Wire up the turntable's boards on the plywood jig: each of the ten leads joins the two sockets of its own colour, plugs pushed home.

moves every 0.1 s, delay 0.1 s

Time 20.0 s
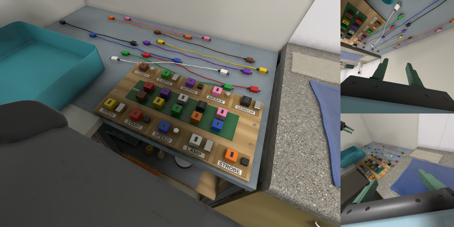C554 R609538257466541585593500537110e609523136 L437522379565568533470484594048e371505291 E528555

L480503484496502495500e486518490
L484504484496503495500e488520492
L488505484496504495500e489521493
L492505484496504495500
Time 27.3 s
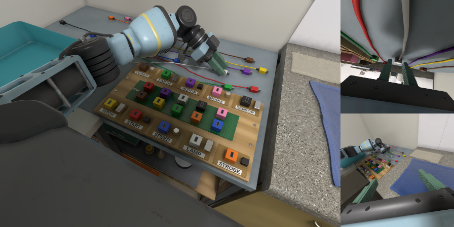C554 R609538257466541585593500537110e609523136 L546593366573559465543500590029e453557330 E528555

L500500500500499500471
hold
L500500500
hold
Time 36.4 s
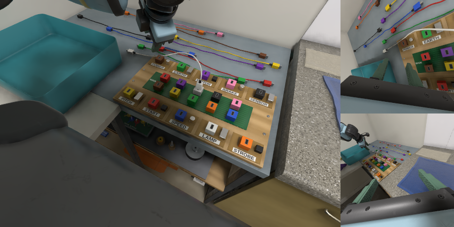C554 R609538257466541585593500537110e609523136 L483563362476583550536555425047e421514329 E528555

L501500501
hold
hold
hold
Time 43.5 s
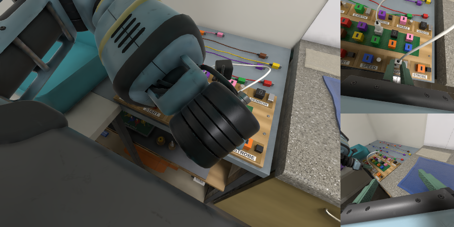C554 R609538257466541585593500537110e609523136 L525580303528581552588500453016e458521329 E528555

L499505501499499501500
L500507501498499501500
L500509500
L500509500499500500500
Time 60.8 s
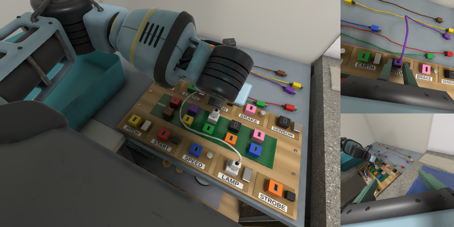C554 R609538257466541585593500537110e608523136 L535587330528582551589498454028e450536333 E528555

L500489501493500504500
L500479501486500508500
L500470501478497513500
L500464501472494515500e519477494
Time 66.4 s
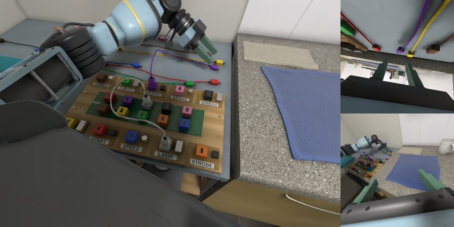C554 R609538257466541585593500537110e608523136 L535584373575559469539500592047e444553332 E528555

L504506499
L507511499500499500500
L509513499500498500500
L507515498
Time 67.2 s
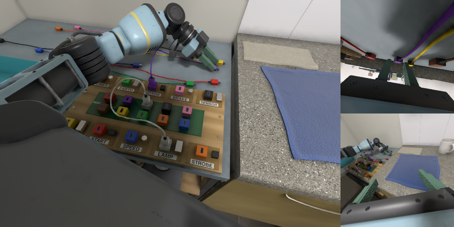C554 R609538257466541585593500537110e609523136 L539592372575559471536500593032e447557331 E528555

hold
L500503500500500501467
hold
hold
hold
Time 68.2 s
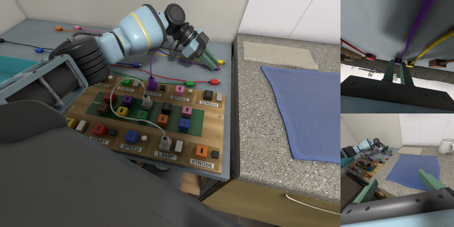C554 R609538257466541585593500537110e608523136 L539591372575560471537498593016e445556331 E528555

L493448492524508500500e471471507
L490440489529511501500e471463506
L487438486531512503500
L486439484531513505500
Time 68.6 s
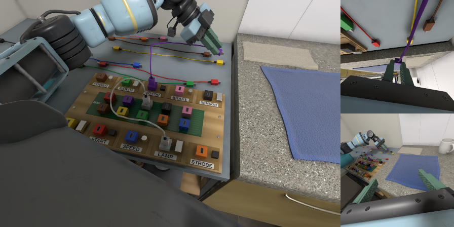C554 R609538257466541585593500537110e609523136 L536569368571569486548467581016e433542334 E528555

L485439482531514506500
L484442482528513507500e488461497
L484447482524512507500
L488460485515508505500
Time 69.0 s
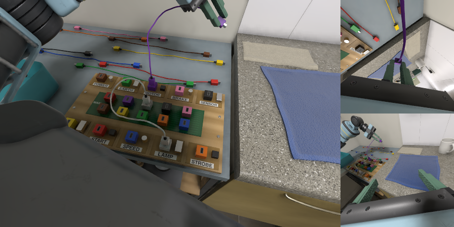C554 R609539257466541585593500537110e609523136 L529543360563577505566443549016e427527333 E528555

L492477490506503503500
L496489496
hold
hold
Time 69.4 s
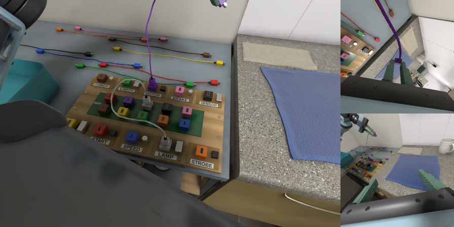C554 R609539257466541585593500537110e609523136 L526534357561579509570441540017e426523332 E528555

L500500500
B500500501
B498500509
B494498525
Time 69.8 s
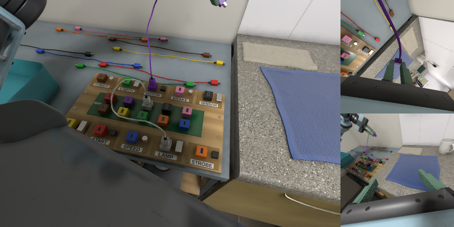C554 R609539257466541585593500537110e609523137 L526534357561579509570441540017e426523331 E528555

B490497543
B487496556
B486496561
B486496559
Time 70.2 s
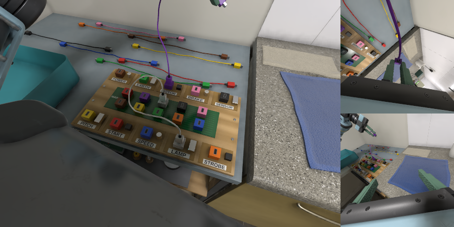C554 R609539257466541585593500538110e609523136 L526534357561579509570441540016e426523332 E528555

B488496549
B492497534
B497499516
hold
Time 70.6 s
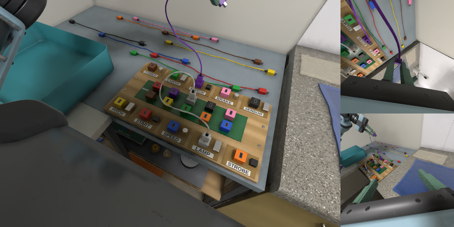C554 R609539257466541585593500537110e609523137 L526534357561579509570441540016e426523332 E528555

hold
hold
hold
hold
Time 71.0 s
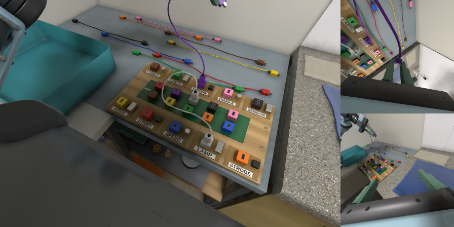C554 R609539257466541585593500537110e609523136 L526534357561579509570441540016e426523332 E528555

hold
hold
hold
L507501497501500500500
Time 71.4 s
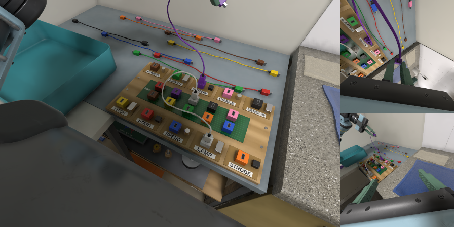C554 R609539257466541585593500537110e609523136 L526534357561579509570441540016e426523332 E528555

L516503492503501501500
L528509480508505504500
L534513468515509507500
L520512456520512509500e516488498
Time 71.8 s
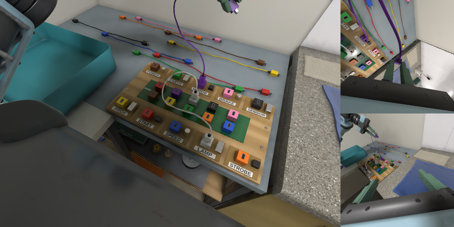C554 R609539257466541585593500537110e609523136 L537538349557581515576441528016e435522332 E528555

L495508452522513511500e501482496
L465506461522514513500
L445508476521514514500
L439518493520514516500
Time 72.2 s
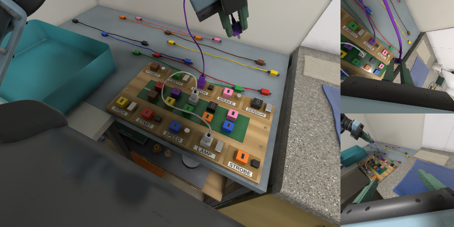C554 R609539257466541585593500538110e609523137 L525542332547583531588453493017e428516331 E528555

L442530504520515517500
L453545509519515519500e465513496
L465554510517514519500e478516498
L479552507514511516500e493517501
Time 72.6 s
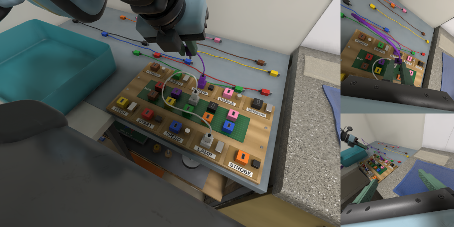C554 R609539257466541585593500537110e609523136 L505559335534582546591483463017e414522329 E528555

L488543505510508512500e499517503
L495532502506505507500e502513503
L498522501503502504500e503507503
L499519500501501502500
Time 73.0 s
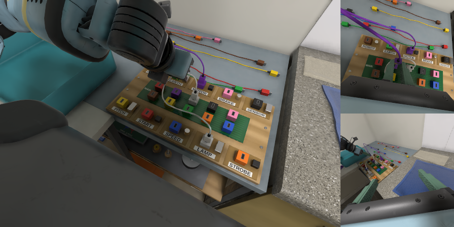C554 R609539257466541585593500537110e609523136 L502573336528581552589498454017e413527330 E528555

L499517500501501502500
L499514501
L499511501501501501500
hold
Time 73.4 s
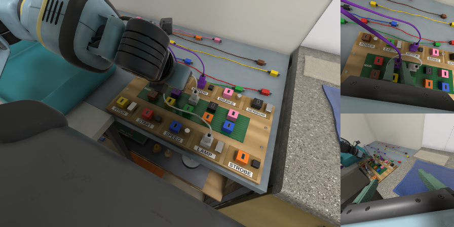C554 R609539257466541585593500537110e609523136 L501581336526581553588502453017e414531331 E528555

hold
hold
L501500500
hold
L500503499
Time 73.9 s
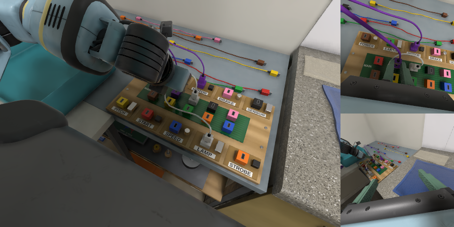C554 R609539257466541585593500537110e609523136 L501581336526581553588502453017e415531331 E528555

L500505499499499501500
L500507499
L501509499
L500509499499500500500
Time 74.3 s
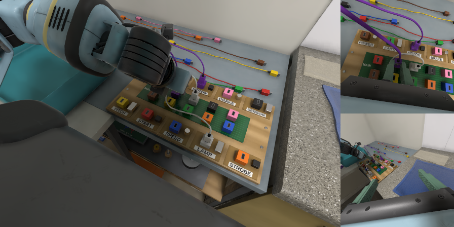C554 R609539257466541585593500537110e609523136 L501583336525581552589502454017e415532331 E528555

L500509499
L500510500499500500500
L500513499498500501500
L500514499
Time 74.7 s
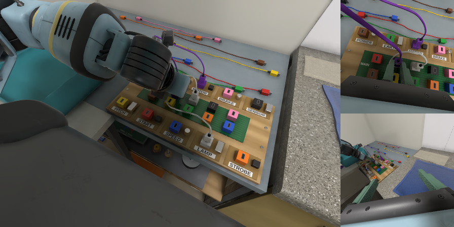C554 R609539257466541585593500537110e609523137 L502586336525582552589502454016e416534331 E528555

L500513499
L500512500497500502500
hold
hold
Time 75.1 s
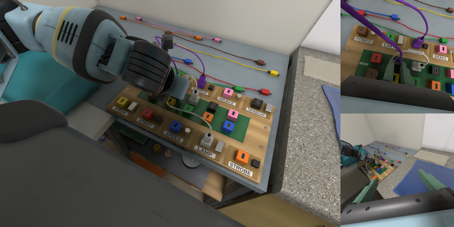C554 R609539257466541585593500537110e609523137 L502588336525581552589502454016e416535332 E528555

L501508500498501501500e502499500
L501505500499501501500
L501503500
L500501500500500500512
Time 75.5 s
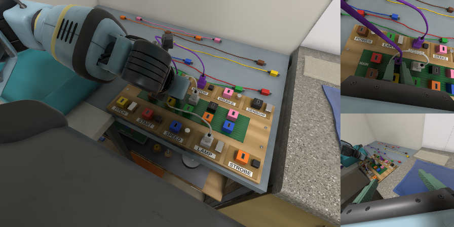C554 R609539257466541585593500537110e609523137 L501587336525581552589502454016e416534331 E528555

L501501500500500500500
hold
hold
L499498500499500501500
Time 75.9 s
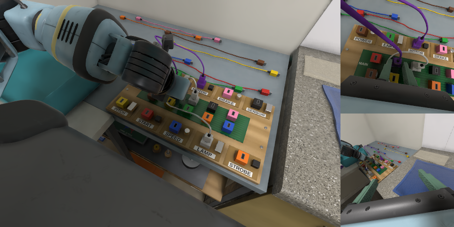C554 R609539257466541585593500537110e609523136 L502588335525582552589502454028e416534331 E528555

L499486500497500502500
L499471501493501503500
L498456504489503506500
L496445507485507510500e497468495
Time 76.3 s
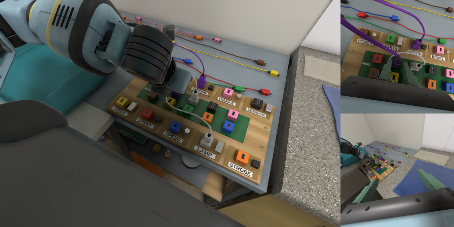C554 R609539257466541585593500537110e609523136 L501579336523586546588502453028e415528331 E528555

L493441510483514512500e500468494
L491441514482521513500
L486447521482525515500
L482452529484527516500
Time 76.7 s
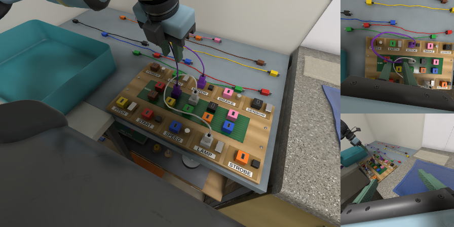C554 R609539257466541585593500537110e609523136 L498554341515597518574502433028e417516329 E528555

L476466539488527515500e518481498
L472480547491527514519e516479496
L470496550492526516500e522479496
L470509549493525519500e529483497
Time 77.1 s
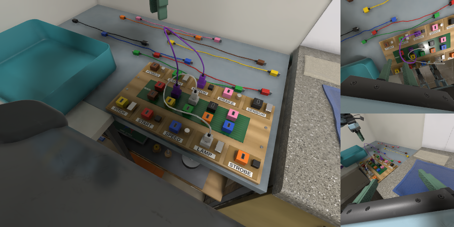C554 R609539257466541585593500537110e609523136 L488541358497600498542499409044e425508328 E528555

L472521546495524523500e536491499
L475528542497524525500e539501502
L477534539499524527500e535511503
L478539537501524527500e529518505
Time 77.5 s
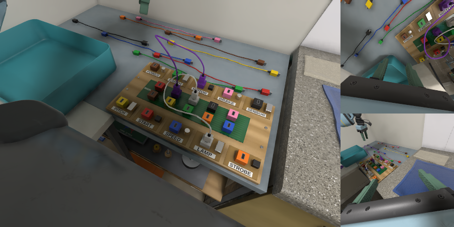C554 R609539257466541585593500537110e609523136 L477548375470595496511499401047e437506328 E528555

L481544533504524526500e518521506
L484547529506523526500e513523506
L487548523507519524500e512525506
L491547518507514522500e513530505
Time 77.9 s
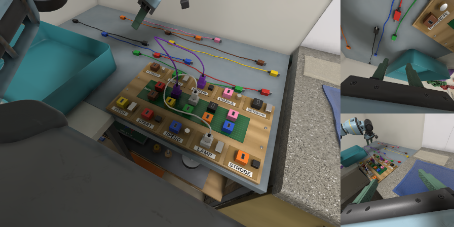C554 R609539257466541585593500537110e609523136 L469565389438577515477500403047e446514330 E528555

L495538511505508515500e514526504
L498528506503503508500
L498519502
L499512501
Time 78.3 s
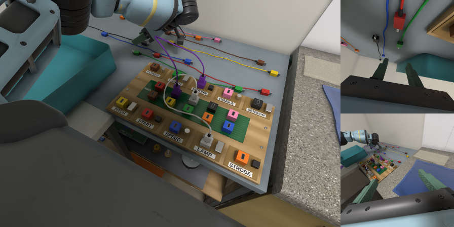C554 R609539257466541585593500537110e609523136 L466583394424559528465500406047e452526331 E528555

L499506501
L500502500
hold
hold
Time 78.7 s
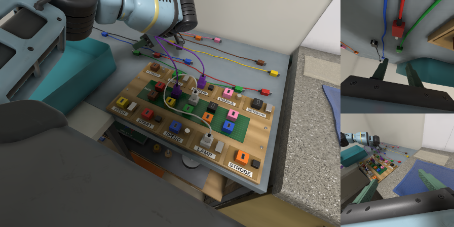C554 R609539257466541585593500537110e609523136 L466585394424559528465500406047e452527332 E528555

L499503501500500500481
L497506502
L495510502
L494512503500499500500
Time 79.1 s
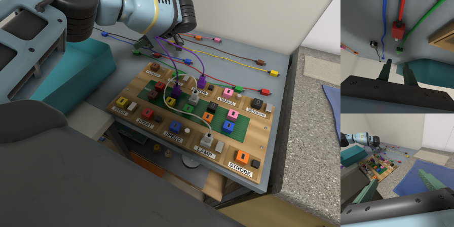C554 R609539257466541585593500537110e609523136 L464587395424559529465500406028e452528332 E528555

L494513503
L495513503
L496514502
L497513501
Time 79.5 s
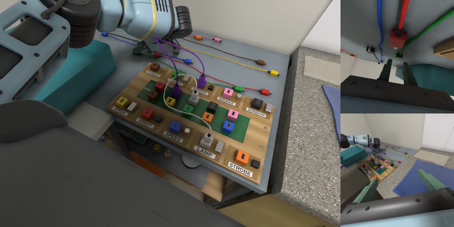C554 R609539257466541585593500537110e609523136 L462592396424559528465500406028e451531332 E528555

L499509500
L500506500
hold
hold
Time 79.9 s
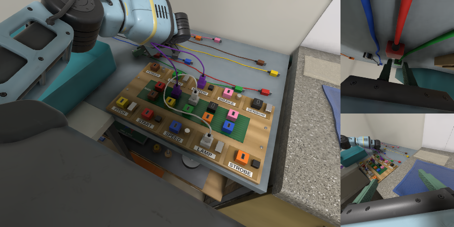C554 R609539257466541585593500537110e609523136 L462596396424559528465500406028e452534332 E528555

L500500500500500500471
hold
hold
hold
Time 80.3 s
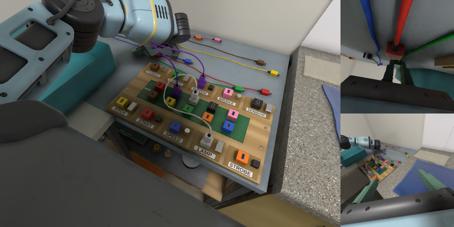C554 R609539257466541585593500537110e609523136 L462596396424559528465500406016e452534332 E528555

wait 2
L501492499499500497500
L503484497497500492500
L508476493494497483500e479475500
L512472489492494476500e476475501
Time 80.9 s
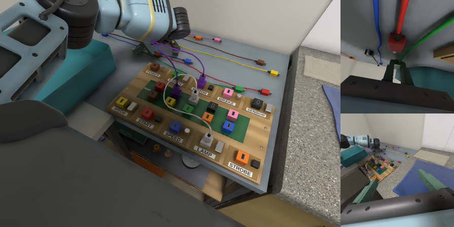C554 R609539257466541585593500537110e609524136 L463591395429566526466500406016e446528333 E528555

L516473486492488473500e479480499
L517479484493481473500
L519484484495477474500
L519485484498477474500
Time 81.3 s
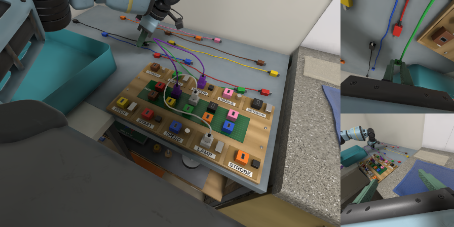C554 R609539257466541585593500537110e609524136 L470581389458590506487501401016e438522332 E528555

L519487483500478473500
L519488483502478473500
L520490482505477474500e457497494
L522491481507477476500
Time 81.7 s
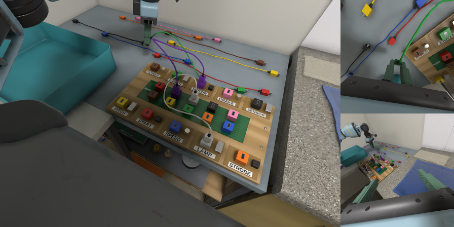C554 R609539257466541585593500538110e609524136 L479575382495600500521501402016e422521331 E528555

L525492478508475479500
L527493476509472481500
L527496475510471484500
L526499475511471485500e489494495
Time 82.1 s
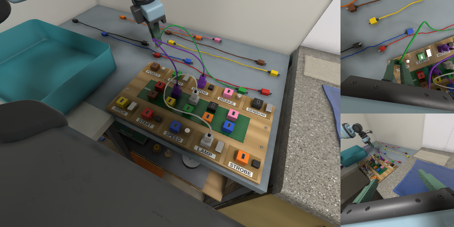C554 R609539257466541585593500537110e609523136 L488572374519597513553501415016e411521328 E528555

L525504476512473487500e498494498
L523508476513475489500e506504503
L520513478512481490500e509514506
L515517481510488491500e508516506
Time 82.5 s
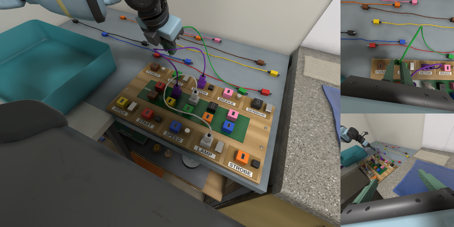C554 R609539257466541585593500537110e609523136 L499573363525588540582502443016e410520328 E528555

L508517487507494494500e504509503
L503513493e503506502
L500509497e500505501
hold
